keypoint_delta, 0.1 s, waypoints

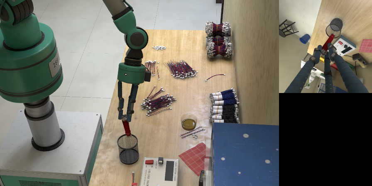R -112 1042 1078, -18 87 -47, 37 50 78, 26. Camera 2029, -4 65 76, 100 6 0

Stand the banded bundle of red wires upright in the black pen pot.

R496504492509511519488486480
